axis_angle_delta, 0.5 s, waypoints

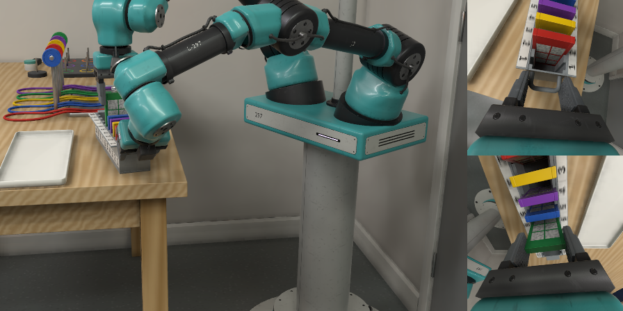R 717 -13 950, 0 0 -100, 95 -31 0, 59. L 774 158 881, -24 -75 -62, -95 31 0, 54. Camera 1469 1327 1315, -60 -73 -32, -78 63 1

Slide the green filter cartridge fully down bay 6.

right position: 0.0 0.0 -4.7; rotation: -0.92 0.37 -0.11 0.3; gripper: 4.9
left position: 0.0 0.0 0.1; rotation: 0.74 0.04 -0.67 0.1; gripper: 4.4
